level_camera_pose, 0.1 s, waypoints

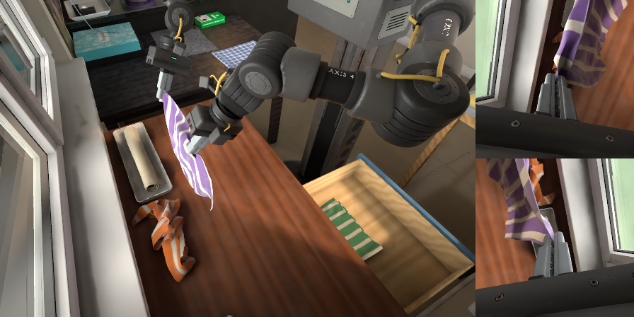R -224 459 641, -30 79 -54, -74 -55 -39, 2. L -109 459 429, -59 81 0, 74 55 39, 3. Camera 1606, -1 76 65, 100 1 0
R444615410470579446426445461002 L473615357441581500574555539003

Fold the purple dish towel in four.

R441614410471578445427444460000 L470615355439579500573556539006
